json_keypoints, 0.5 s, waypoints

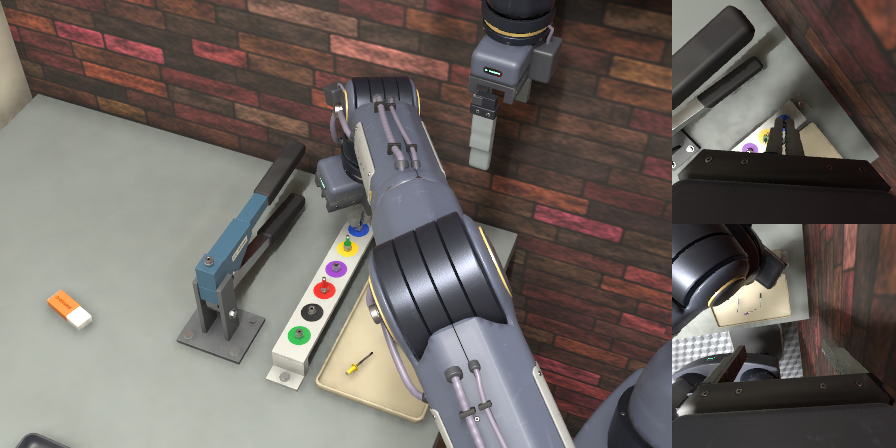R 349 -278 1032, 0 0 -100, 0 -100 0, 110. L 504 -251 841, 19 -17 -97, -65 -76 0, 4. Camera 151 464 1688, 32 -60 -74, -89 -46 -2
{"right": {"points": [349.1, -278.1, 1151.6, 348.8, -212.9, 1031.7, 348.8, -342.9, 1031.5]}, "left": {"points": [480.7, -230.7, 956.6, 496.2, -260.1, 840.7, 511.7, -242.1, 840.6]}}

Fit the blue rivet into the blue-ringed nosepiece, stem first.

{"right": {"points": [349.3, -278.2, 1152.0, 349.1, -213.1, 1032.0, 349.2, -343.1, 1031.9]}, "left": {"points": [482.0, -231.1, 949.7, 493.1, -265.3, 833.8, 517.1, -237.4, 833.7]}}
